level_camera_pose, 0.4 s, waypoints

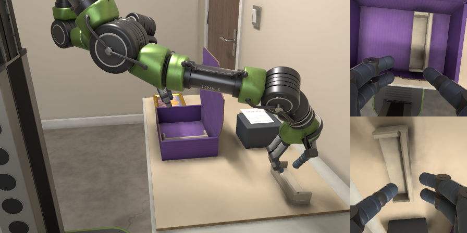R 271 440 661, -3 97 26, -100 0 -10, 27, tips 0 -23 146, 12 22 147, -12 22 147. L -30 368 917, 31 95 7, 13 3 -99, 36, tips 0 27 146, 12 -26 146, -12 -26 146. Base. Camera 1389, -1 42 91, 100 2 0
R568610415497597526400500490027t500500500i500500500m500500500 L493592479531595507513503401036t500500500i500500500m500500500 B500500500

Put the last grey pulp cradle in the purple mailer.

R567622417498597525400500490017t500505500i500495500m500495500
